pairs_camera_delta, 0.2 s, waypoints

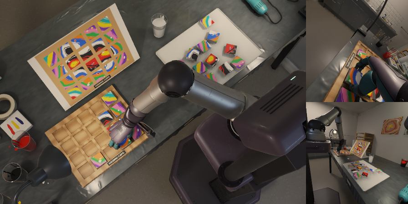R -126 163 1437, 1 33 94, -79 58 -20, 45, tips 15 16 125, 24 76 126, 6 76 125, -10 43 56, -22 42 51. Base. Camera 1448, 0 -34 -94

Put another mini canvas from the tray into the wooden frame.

position x=+0 y=+3 z=+7 rotation rx=+0.0 ry=+0.0 rz=+0.2 grip=-15 thumb thumb_x=+1 thumb_y=+15 thumb_z=-2 index index_x=+0 index_y=-8 index_z=-1 middle middle_x=-1 middle_y=-7 middle_z=-2 ring ring_x=+0 ring_y=+0 ring_z=+0 little little_x=+0 little_y=+0 little_z=+0
